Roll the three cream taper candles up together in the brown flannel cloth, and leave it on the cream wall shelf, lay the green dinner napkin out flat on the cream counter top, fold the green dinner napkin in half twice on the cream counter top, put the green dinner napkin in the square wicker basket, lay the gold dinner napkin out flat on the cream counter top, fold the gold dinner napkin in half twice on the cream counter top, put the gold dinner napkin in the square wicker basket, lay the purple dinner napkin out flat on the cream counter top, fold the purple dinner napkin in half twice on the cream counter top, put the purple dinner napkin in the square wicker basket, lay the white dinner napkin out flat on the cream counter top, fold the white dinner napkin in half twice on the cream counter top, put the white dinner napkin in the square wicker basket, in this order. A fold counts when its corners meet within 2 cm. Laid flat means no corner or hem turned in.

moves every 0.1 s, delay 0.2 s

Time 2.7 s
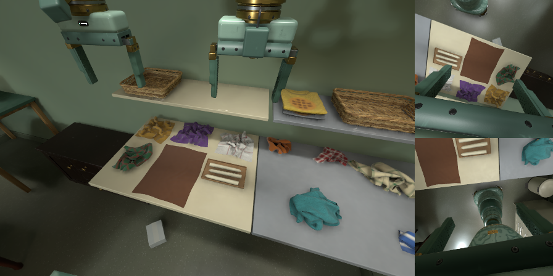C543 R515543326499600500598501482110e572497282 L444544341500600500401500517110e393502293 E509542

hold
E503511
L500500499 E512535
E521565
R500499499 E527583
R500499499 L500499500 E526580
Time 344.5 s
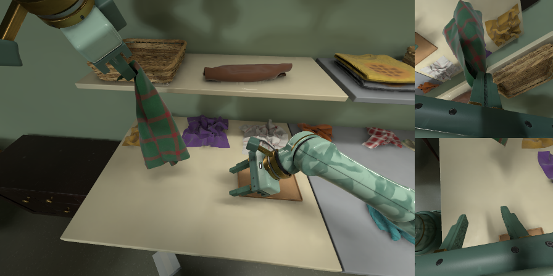C546 R514610311437576514511491599059e607585264 L458539328505585553436462567002e387512291 E506546

hold
hold
hold
hold
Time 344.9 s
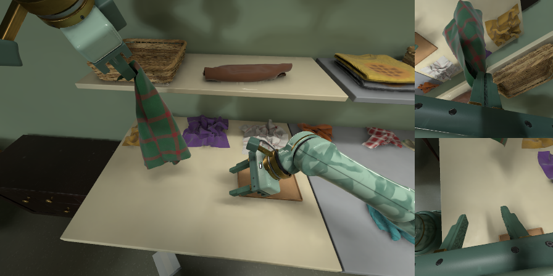C546 R514610311437576514511491599059e607585264 L458539328505585553436462567002e387512291 E506546

hold
hold
hold
hold
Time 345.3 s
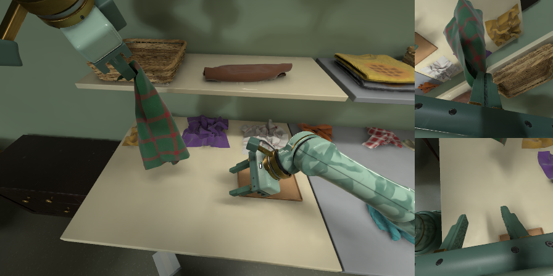C546 R514610311437576514511491599059e607585264 L458539328505585553436462567002e387512291 E506546

hold
hold
hold
hold
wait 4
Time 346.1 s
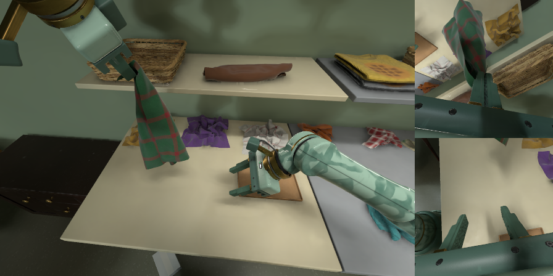C546 R514610311437576514511491599059e607585264 L458539328505585553436462567002e387512291 E506546

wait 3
R497497500499498503500 L500499498
R494494502498497507500 L499499496
R491490504498496510500 L499500494
R487487505498495512500 L499500492
R484484507498494513500 L499500490
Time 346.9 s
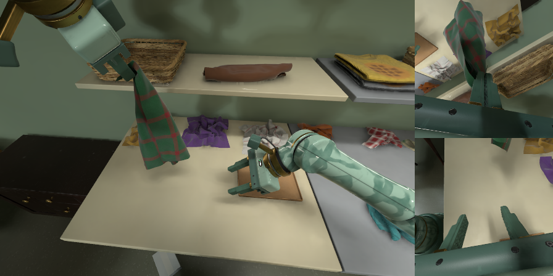C546 R513609311431572510508493599059e607585264 L458538327505585553436462567002e387512291 E506546

R482482508498494513497 L499500489
R481481508498494514500 L499499488
R480481508498494514500 L498499488
R480483507498495513500 L498500488
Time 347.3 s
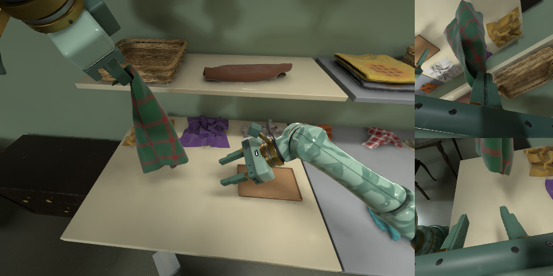C546 R506602315418558502500497600056e603588266 L458539322506585553436462567002e386511289 E506546

R480485507498495512500 L499500488
R482489505498495510500 L499500490
R484492503498497508500 L500500491
R484497501499499505500 L500500493
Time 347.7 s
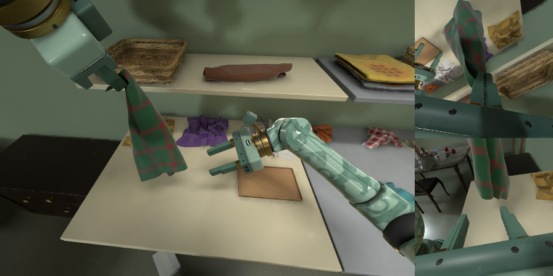C546 R497595318409541493492500600056e595591270 L457538318506585553436462567002e384510287 E506546

R484501500 L500499495
R485504498
R486506497
R489505497
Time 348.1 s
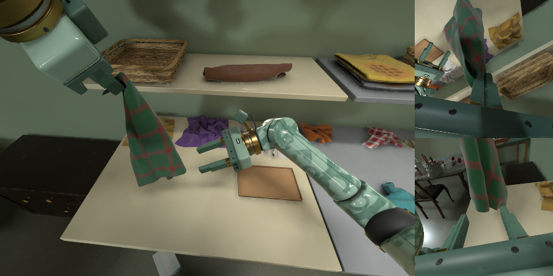C546 R490594319407536490490500599056e589593273 L457539315506585553436462567002e384509286 E506546

R492504498
hold
hold
hold
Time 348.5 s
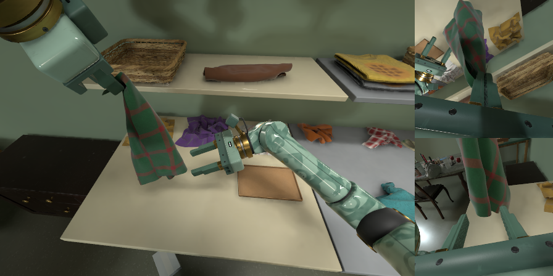C546 R486597318407536490490500599056e586595273 L457539315506585553436463567002e384509286 E506546

hold
hold
hold
hold
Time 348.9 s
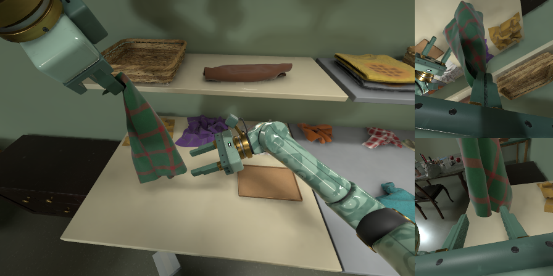C546 R486597318407536491490500600056e586595273 L457539315506585553436463567002e384509286 E506546

hold
hold
hold
hold
hold
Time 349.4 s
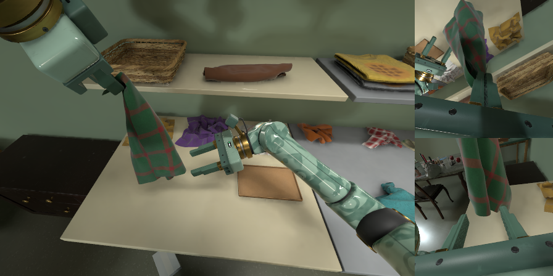C546 R486597318407536491490500600056e586595273 L457539315506585553436463567002e384509286 E506546

hold
hold
hold
hold
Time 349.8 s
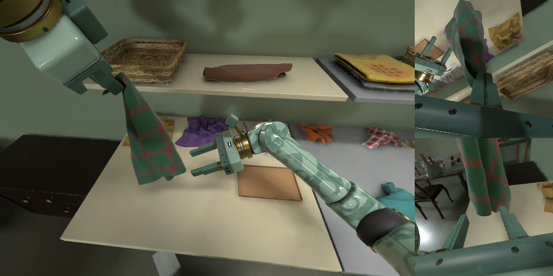C546 R486597318407536491490500600056e586595273 L457539315506585553436463567002e384509286 E506546

hold
hold
hold
hold
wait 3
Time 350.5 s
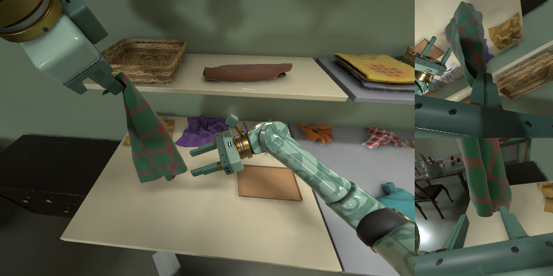C546 R486597318407536491490500600056e586595273 L457539315506585553436463567002e384509286 E506546

hold
hold
hold
hold
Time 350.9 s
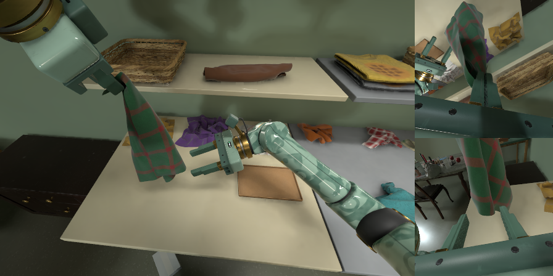C546 R486597318407536491490500600056e586595273 L457539315506585553436463567002e384509286 E506546

hold
hold
hold
hold
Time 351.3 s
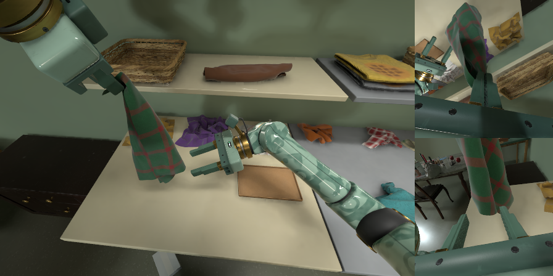C546 R486597318407536491490500600056e586595273 L457539315506585553436463567002e384509286 E506546

hold
hold
hold
hold
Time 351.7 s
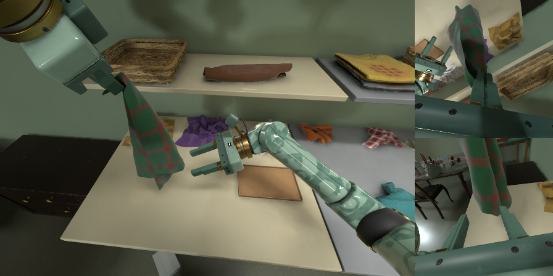C546 R486597318407536491490500600056e586595273 L457539315506585553436463567002e384509286 E506546

hold
hold
hold
hold
